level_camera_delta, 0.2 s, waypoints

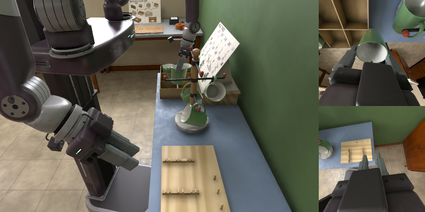R -74 333 283, 70 71 2, 4 -1 -100, 26. L 88 476 1019, -29 95 -9, -15 -14 -98, 86. Base. Camera 686, -2 58 81, 100 4 0

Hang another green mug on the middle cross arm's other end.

R500500500 L472488471493465509474 B500500500
